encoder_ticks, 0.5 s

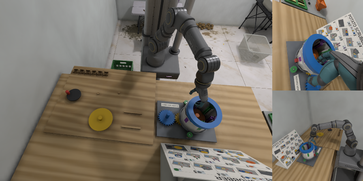R joints -38 17 -18 82 5 64 -12, 479 180 1017, -25 -23 -94, 83 46 -33, 44, tips 13 11 104, 21 68 105, 5 68 105. Torso joints 479. Base. Camera 830 -87 1621, -53 -4 -85, -8 100 0
1620,2242,1839,2981,2103,2774,1915,44,13,11,104,21,68,105,5,68,105,479,0,0,2048

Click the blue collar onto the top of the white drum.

1618,2232,1840,2969,2098,2795,1920,44,13,11,104,20,67,105,5,68,105,479,0,0,2048
